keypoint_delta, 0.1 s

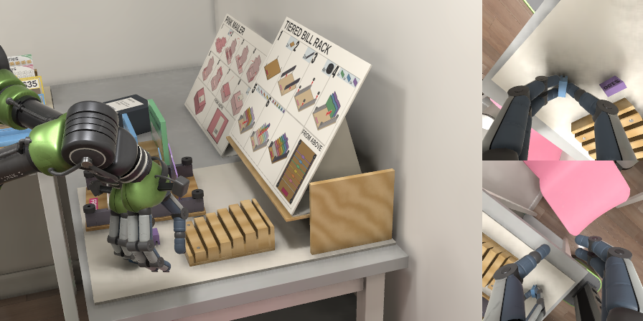R -141 562 915, 22 97 -12, -49 0 -87, 38, tips 0 -28 145, 12 27 146, -12 27 146. L -229 659 1091, -3 100 -6, 48 7 87, 7, tips 0 13 145, 12 -12 147, -12 -12 147. Base. Camera 691, -2 41 91, 100 5 0

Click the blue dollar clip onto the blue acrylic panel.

R500500500502500504498500496t500501500i500500500m500499500 L500500500497500493504501506t500471482i500523488m500523488 B500500500
